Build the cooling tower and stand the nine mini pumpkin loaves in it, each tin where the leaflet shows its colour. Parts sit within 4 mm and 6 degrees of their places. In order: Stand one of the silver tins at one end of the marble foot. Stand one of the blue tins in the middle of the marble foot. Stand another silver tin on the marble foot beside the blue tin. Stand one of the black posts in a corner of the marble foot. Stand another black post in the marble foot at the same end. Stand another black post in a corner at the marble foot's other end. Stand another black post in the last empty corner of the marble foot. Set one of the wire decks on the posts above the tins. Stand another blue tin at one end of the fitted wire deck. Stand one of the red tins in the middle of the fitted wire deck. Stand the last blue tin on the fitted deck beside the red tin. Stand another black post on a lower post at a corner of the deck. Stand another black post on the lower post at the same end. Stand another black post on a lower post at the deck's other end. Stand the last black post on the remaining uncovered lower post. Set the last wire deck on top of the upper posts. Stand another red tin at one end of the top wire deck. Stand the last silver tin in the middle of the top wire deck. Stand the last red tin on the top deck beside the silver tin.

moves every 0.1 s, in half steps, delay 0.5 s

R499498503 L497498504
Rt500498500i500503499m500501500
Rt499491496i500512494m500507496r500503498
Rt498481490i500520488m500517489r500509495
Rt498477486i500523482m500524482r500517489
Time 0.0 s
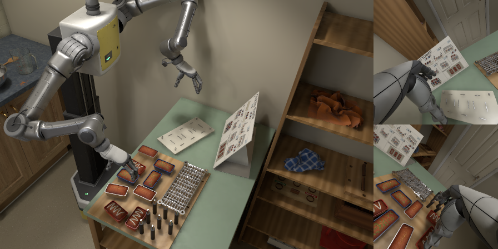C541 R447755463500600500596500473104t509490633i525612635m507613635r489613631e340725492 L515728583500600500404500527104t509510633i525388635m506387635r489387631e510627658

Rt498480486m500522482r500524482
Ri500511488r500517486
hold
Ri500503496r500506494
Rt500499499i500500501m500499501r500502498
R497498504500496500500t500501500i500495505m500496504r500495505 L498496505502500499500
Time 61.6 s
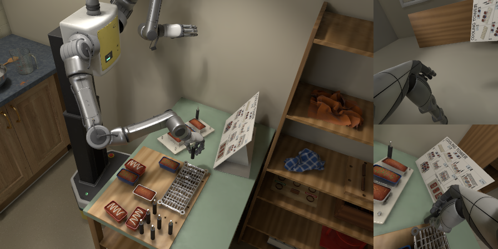C541 R527780524500600499590501544010t516536634i525561635m506564635r489557631e420737494 L510683645554537576416536542104t509510633i525388635m506387635r489387631e473590637

R538498602501478497500t500519493
R536498603500478500500t500519494
R537498601500478500500t500519494
R536498599502478499500t500519494
R531498590501480497500t500519493
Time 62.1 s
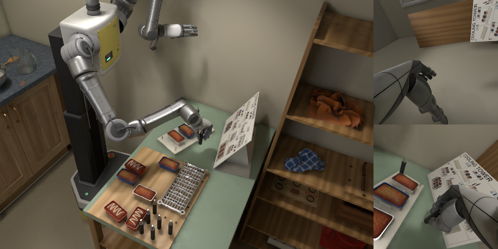C541 R539781554499600500577501564010t516536634i525561635m506563635r489557631e441736509 L510683645554537576416536542104t509510633i525388635m506387635r489387631e473590636

R526498577499484498500t500519493
R519498556500488500500t500519493
R513496536502492499500t500519494
R504498520501496497500t500519494
R500498512499498498500t500519494
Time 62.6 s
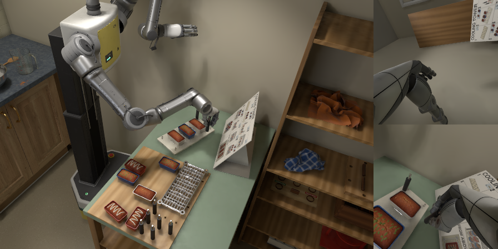C541 R550781581499600500561500579010t516536634i525561635m506563635r489557631e457731527 L510683645554537576416536542104t509510633i525388635m506387635r489387631e473590636

Rt500519494
Rt500519493
Rt500519493
Rt500519493
Rt500519494
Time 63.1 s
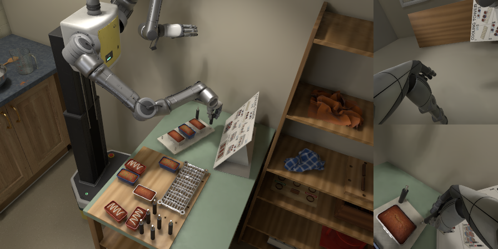C541 R554781593500600500554500584010t516536634i525561635m506563635r489557631e463728535 L510683645554537576416536542104t509510633i525388635m506387635r489387631e473590636

Rt500519494
R497498499t499519494m500491496
R496498497t499519494
Rt499519493
Rt500519493
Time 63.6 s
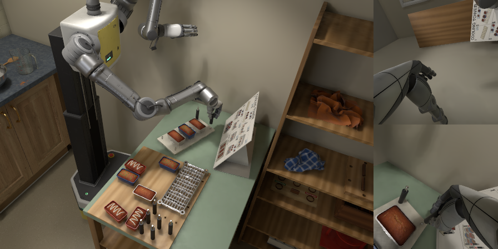C541 R554781593500600500554500584010t516536634i525561635m506563635r489557631e463728535 L510683645554537576416536542104t509510633i525388635m506387635r489387631e473590636

Rt499520493i498488496
Rt499519493
R498504501t499519494
R498514501500498500500t499519493
R499524503t499519493
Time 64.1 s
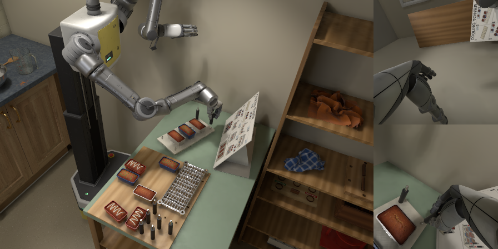C541 R554781593500600500554500584010t516536634i525561635m507563635r489557631e463728534 L510683645554537576416536542104t509510633i525388635m506387635r489387631e473590636

R499530503t499519493
R496530502502500499500t499519493
R496528500t499519493
R496524500500500500500t499519493
R497520499t499519494
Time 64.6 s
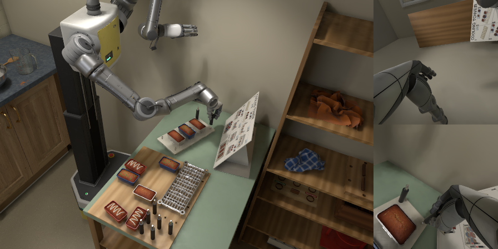C541 R554783592500600500554500584010t516536634i525561636m507563635r489557631e463728535 L510683645554537576416536542104t509510633i525388635m506387635r489387631e473590636

R497512499t499519494
R498504501t499519494
Rt499520493
Rt499520493
Rt499520493
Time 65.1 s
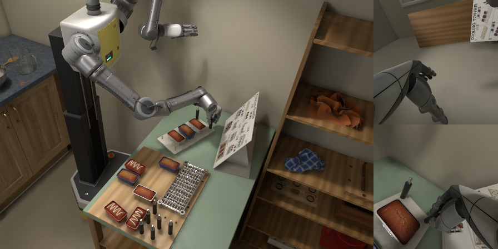C541 R554791593500600500553500584010t516536634i525561636m507563635r489557631e462730538 L510683645554537576416536542104t509510633i525388635m506387635r489387631e473590636

Rt499511497i499494498m500495498
Rt500501500i500499500m500499500
Rt500499500i500501500m500501500r500501500
hold
Rt500500499i500501500m500501500r500502500
Rt500500499i500501500m500501500r500502500
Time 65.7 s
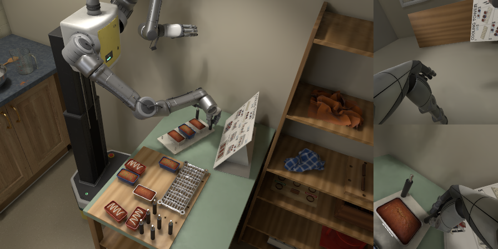C541 R554793593500600500554500584011t516536634i525561636m507563635r489557631e462730539 L510683645554537576416536542104t509510633i525388635m506387635r489387631e473590636

Rt499496500i500505500m500505500r500505500
Rt499493500i500513499m500509499r500509500
Ri499511499r500514500
Rt500497500i499506500m500504500r500510500
Rr500506500
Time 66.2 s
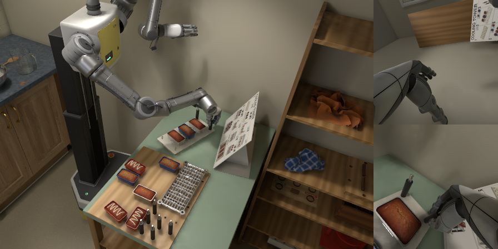C541 R554793593500600500554500584015t516533634i526562636m507565636r489558631e462730539 L510683645554537576416536542104t509510633i525388635m506387635r489387631e473590636

Rt500501500
R496492500i500499500r500501500
R496480500
R498460501
R498432501
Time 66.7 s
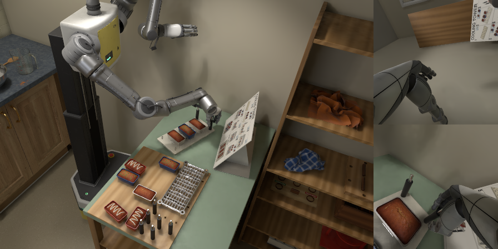C541 R554793593500600500554500584031t515527634i525574635m507574635r489572631e462730539 L510683645554537576416536542104t509510633i525388635m506387635r489387631e473590636

R496416497t500499500i500501500m500501500r500501500
R494414489500502500500
R490428474500506500500
R481456449501514502500
R474484423501520502500
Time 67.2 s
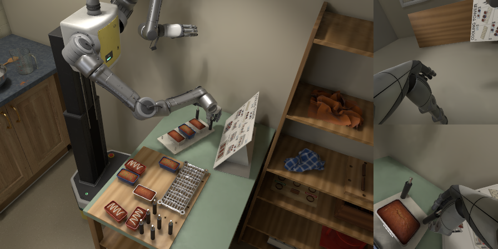C541 R554789593500600500554500584030t515528634i525574636m507574635r489574631e462729537 L510683645554537576416536542104t509510633i525388635m506387635r489387631e473590636

R468498405501522502500
R465502398500524500500
R464504397500526500500
R465506398498526501500
R466506398498526501500
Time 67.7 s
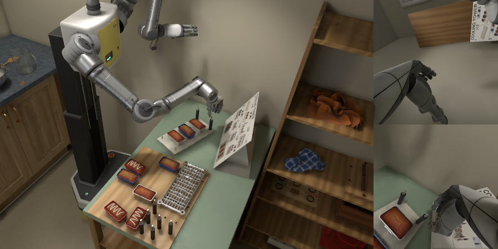C541 R553770587500600500558500581032t515527634i525575636m507575635r488575631e461727527 L510683645554537576416536542104t509510633i525388635m506387635r489387631e473590636

R467504399500524500500
R467504399500524500500
R465504398499526503500
R465504398499526503500
R467504399500526500500
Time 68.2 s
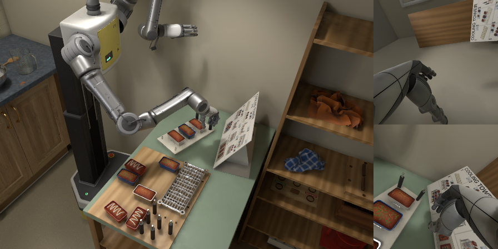C541 R543771557500600500577500564032t515527634i525575636m507575635r488575631e442733507 L510683645554537576416536542104t509510633i525388635m506387635r489387631e473590636

R467504399499526498500
R466502400498524501500
R466502400498524501500
R466504400498526501500
R467504399500526500500
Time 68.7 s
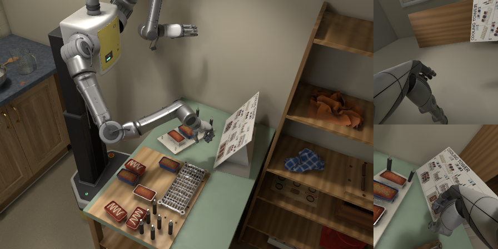C541 R535772531500600501589500546032t515527634i525575636m507575635r488575631e429734497 L510683645554537576416536542104t509510633i525388635m506387635r489387631e473590636

R467502399500526500500
R466504400498526501500
R466502400497526499500
R466502398497526499500
R465502398498526501500
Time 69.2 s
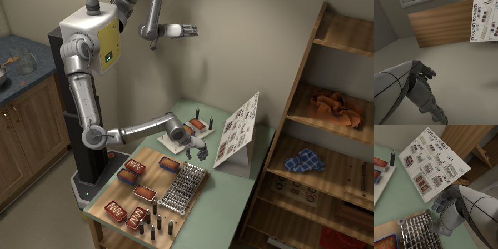C541 R526774503500600501597500523032t515527634i525575636m507575635r488575631e415733488 L510683645554537576416536542104t509510633i525388635m506387635r489387631e473590637

R466502400500524500500
R466504400500526500500
R466502400498526501500
R467500399497526499500
R467502399497526499500
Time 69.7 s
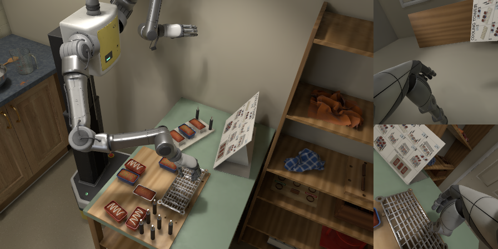C541 R517775475500600500600500499032t515527634i525575636m507575635r488575631e404730483 L510683645554537576416536542104t509510633i525388635m506387635r489387631e473590637

R468502405498524501500
R473500417498520501500
R478500435497518499500
R483500457497512499500
R488498475498508501500
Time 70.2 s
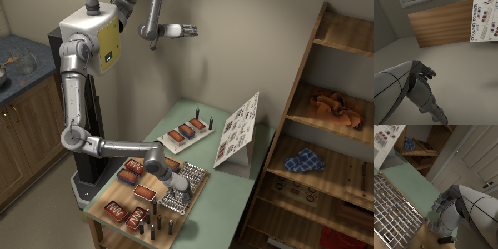C541 R507777444500600501596500473032t515527634i525575636m507575635r488575631e399726479 L510683645554537576416536542104t509510633i525388635m506387635r489387631e473590637

R493496488
R495496496
hold
R499496503
hold
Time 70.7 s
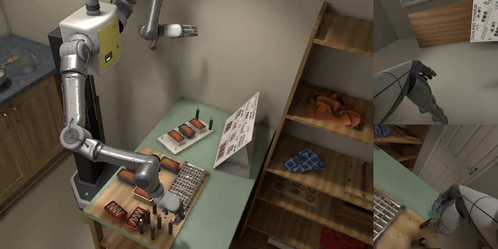C541 R502778426500600501591500459032t515527634i525575636m507575635r488575631e401724478 L510683644554537576416535542104t509510633i525388635m506387635r489387631e473590637

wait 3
R498496505
hold
R500496504
hold
hold
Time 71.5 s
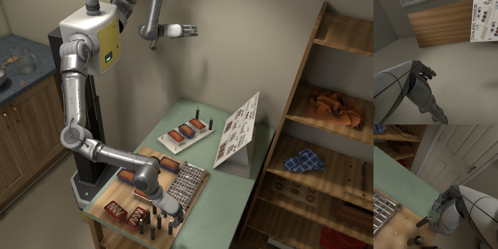C541 R501778423500600500590500457032t515527634i525575636m507575635r488575631e401723477 L510683645554537576416536542104t509510633i525388635m506387635r489387631e473590637

R497508504
R497520504499502498500
R497536504
R497550504
R497554504
R499550503
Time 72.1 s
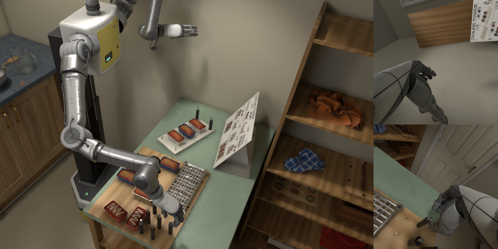C541 R501778424500600500590500457032t515527634i525575636m507575635r488575631e401723477 L510683645554537576416536542104t509510633i525388635m506387635r489387631e473590637

R499536503
R497520504
hold
R496500502
hold
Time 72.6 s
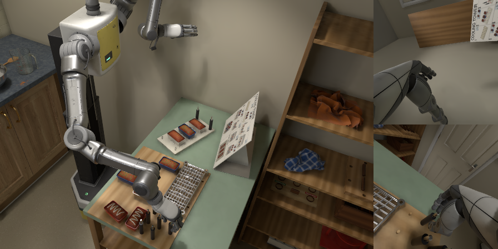C541 R501789424500600500590500456032t515527634i525575636m507575635r488575631e403727481 L510683645554537576416536542104t509510633i525388635m506387635r489387631e473590637

R499496503t500501500i500498500m500498500r500498500
Rt501504500i500494500m500495500r500495500
Rm500495500r500495500
Rt501504500i500494500m500495500r500495500
Rt500503501i500494500m500495500r500495500
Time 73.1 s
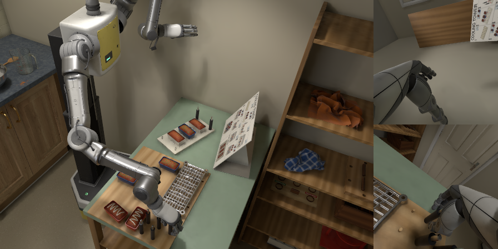C541 R501795424500600500590500456032t515527634i525575636m507575635r488575631e405729482 L510683645554537576416536542104t509510633i525388635m506387635r489387631e473590637

Rt500503501i500494500m500495500r500495500
Rt501504500i500494500m500495500r500495500
Rt501506500i500494500m500495500r500495500
Rt500502500i500498500m500497500r500495500
Rt501509498i499495498m500498499r500494500
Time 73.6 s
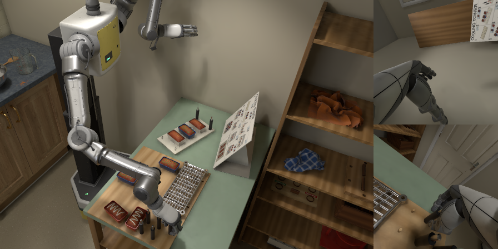C541 R501795424500600500590500456022t515531634i525568636m507569635r489569631e405729482 L510683645554537576416536542104t509510633i525388635m506387635r489387631e473590637

Rt502518494i498491496m499496497
Rt503524491i498488494m499494496
Rt502522492i498488495
Rt502521493i498486495m500491497r500499500
Rt501519493
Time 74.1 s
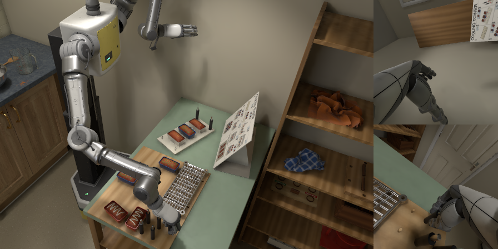C541 R501795424501600500590499456013t516534635i525562636m507564636r489561632e405729482 L510683645554537576416536542104t509510633i525388635m506387635r489387631e473590637

Rt501520493
Rt501520493m500491496
R497494504t501520493
R497486504t501520493
R497474504t501520493
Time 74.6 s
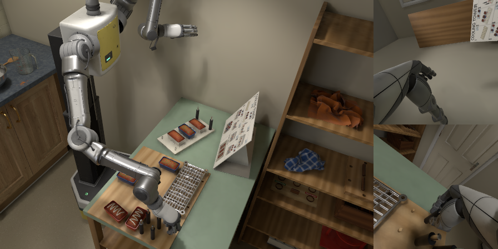C541 R501795424500600500590500456010t516538634i525561635m506565635r489557631e405729482 L510683644554537576416535542104t509510633i525388635m506387635r489387631e473590637

R497464504t501520493
R497454504t501520493
R498444505t501520493
R498438513500496500500t501520493
R495454537501486502500t501520493
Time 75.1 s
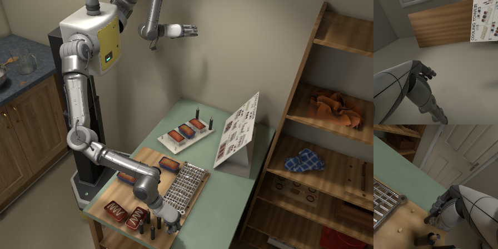C541 R501793424501600500590499456010t516537634i526561636m506564636r489556631e405729482 L510683644554537576416535542104t509510633i525388635m506387635r489387631e473590637

R491472562501476502500t501520493
R488488586500468500500t501520493
R486494599502462499500t501520493
R485496609502458499500t501520493
R486496611503456501500t501520493
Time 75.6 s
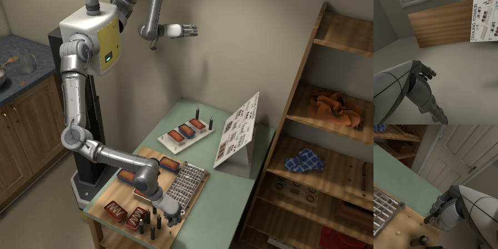C541 R501780427500600500592500460010t516537634i526561636m506564636r489556631e399725478 L510683645554537576416535542104t509510633i525388635m506387635r489387631e473590637

R486498611503456501500t501520493
R487498610503456501500t501520493
R486498611503458501500t501520493
R486496611502456499500t501520493
R486496611502456499500t501520493m500490496
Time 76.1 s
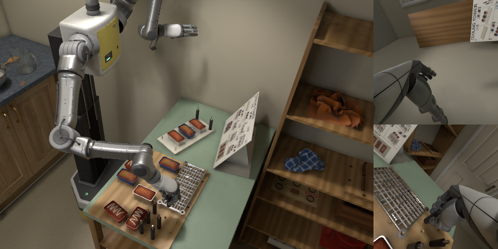C541 R498778450501600499599499490010t516537634i526561636m506564636r489556631e389725478 L510683645554537576416536542104t509510633i525388635m506387635r489387631e473590637

R486496611503458501500t501520493
R486496611503458501500t501520493
R486498611501456502500t501520493
R486498611501456502500t500520493
R487496610502458499500t500520493
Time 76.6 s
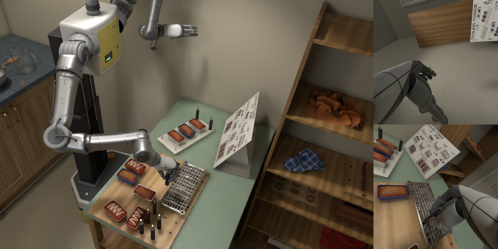C541 R495778479501600499595499530010t516537634i526561636m506564636r489556631e384724477 L510683645554537576416535542104t509510633i525388635m506387635r489387631e473590637

R487496612502456499500t500520493
R488496611503456501500t500520493
R487496610503458501500t500520493e546518518
R487496610500458500500t500520493e550522520
R486496611500456500500t500520493e556520524
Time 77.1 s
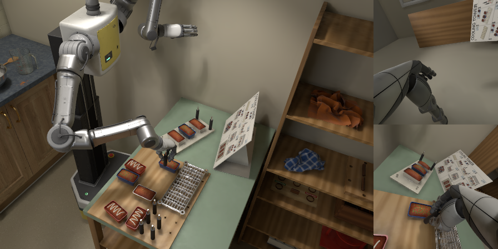C541 R491777511500600499574500567010t516537634i526561636m507564636r489556631e387725477 L510683645554537576416535542104t509510633i525388635m506387635r489387631e473590637

R486496611503456501500t500520493m499490495
R486496608503458501500t500520493
R488496603500460500500t500520493
R489500588500466500500t500520493
R489506572501474502500t500520493
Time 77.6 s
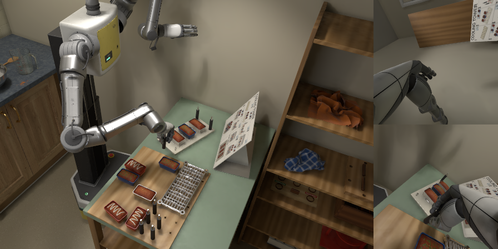C541 R488777537501600499545500589010t516537634i526561636m507564636r489556631e396729481 L510683645554537576416536542104t509510633i525388635m506387635r489387631e473590636

R493514545503484501500t500520493
R495520523502492499500t500520493
R496516509t500520493
R497508504t500520493
R499504503500500500500t500520493
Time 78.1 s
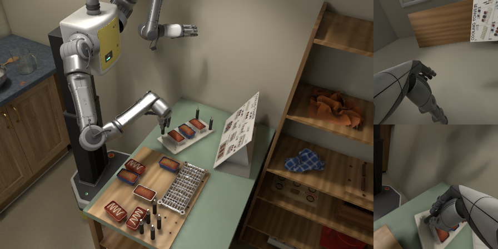C541 R484777565500600500509500600009t516537634i526560636m506564636r489556631e415734490 L510683645554537576416535542104t509510633i525388635m506387635r489387631e474590636

Rt500520493i497487495
Rt500520493
Rt500520493
Rt500520493
Rt500520493
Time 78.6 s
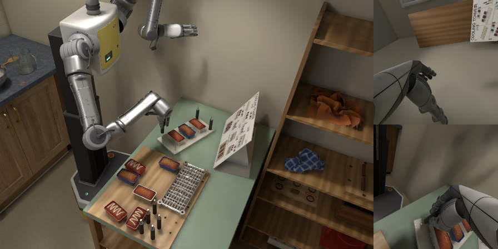C541 R484781567500600501505499600009t516537634i526560636m506564636r489556631e415736492 L510683644554537576416536542104t509510633i525388635m506387635r489387631e473590636

R498498501t500520493
Rt499520493
R498500501t499520493
Rt499520493
Rt499520493
Rt499520493
R497504504t499520493
R498516505498498501500t499520493
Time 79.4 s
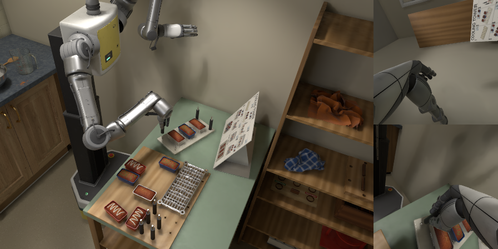C541 R484781567500600501505499600009t516537634i525560636m506564635r489556631e415736492 L510683645554537576416536542104t509510633i525388635m506387635r489387631e473590636

R498526505t499520493
R497528504t499520493
R496528502499500498500t499520493
R496528502t499520493
R497524504t499519493
R499520503t499519493
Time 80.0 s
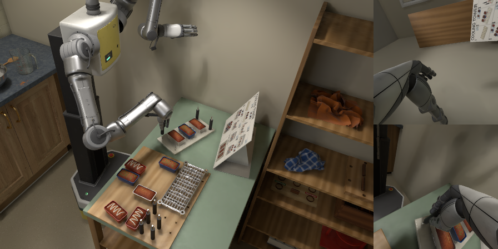C541 R484784568499600500504500600009t516537634i525560636m506564635r489556631e415736492 L510683645554537576416536542104t509510633i525388635m506387635r489387631e473590636

R499512503t499520493
Rt499520493
Rt499520493
Rt498520493
Rt498520493
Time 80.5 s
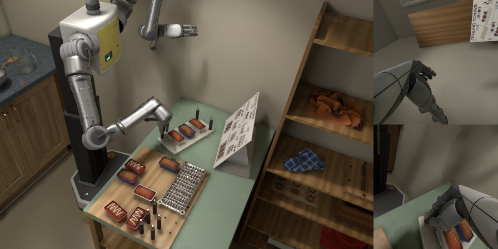C541 R484792568500600500504500600010t516537634i525560636m506564635r489556631e414739494 L510683645554537576416536542104t509510633i525388635m506387635r489387631e473590636

Rt499510497i499494498m500495498
Rt500501500i500499500m500499500
Rt500499500i500501500m500501500r500501500
hold
Rt500500499i500501499m500501499r500502500
Rt500500499i500501500m500501500r500502500
Rt499496500i500505500m500505500r500506500
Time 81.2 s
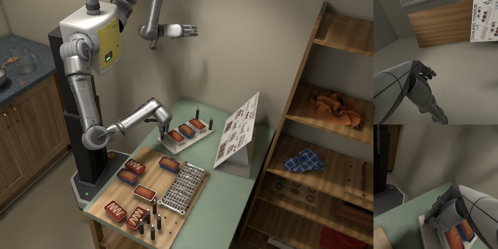C541 R484793568500600500504500600011t516535635i526561636m506564636r489556631e414739495 L510683645554537576416536542104t509510633i525388635m506387635r489387631e473590636

Rt499492500i500512500m500509500r500508499
Ri499511500r500512500
Rt500497500i499507500m500503500r500510500
Rr500508500
Rr500504500
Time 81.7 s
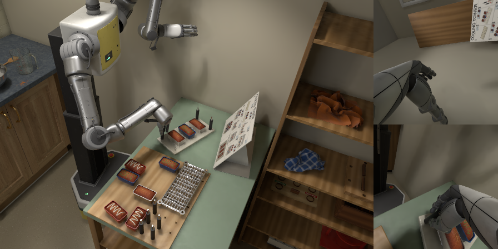C541 R484793568500600500504500600015t516534634i526563636m506566636r489559631e414739495 L510683645554537576416536542104t509510633i525388635m506387635r489387631e473590636

R499492503
R499480503i500499500
R498456501
R498430501e513482486
R497416499500502500500t500499500i500501500m500501500r500501500e515478482
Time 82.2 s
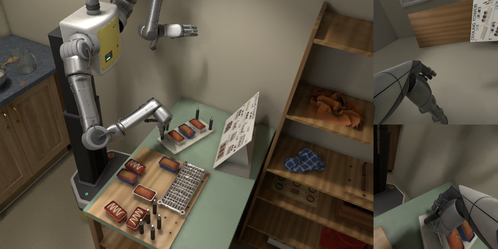C541 R484793568500600500504500600031t515527634i525574636m506574635r488573631e414739495 L510683645554537576416536542104t509510633i525388635m506387635r489387631e473590636

R498416492500506500500e513472477
R498434471500512500500e496472472
R498464442501524502500
R498488417501534502500
R496500402500542500500
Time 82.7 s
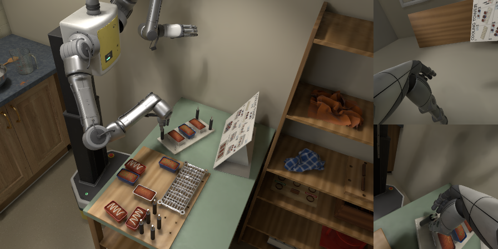C541 R484782568501600500504500600030t515527634i525573636m506574635r488574631e415737492 L510683645554537576416536542104t509510633i525388635m506387635r489387631e473590636

R497506395498544501500
R497508392498546501500
R498508394498546501500e429484482
R497508395497544499500e434486488
R498506394497544499500e440486490
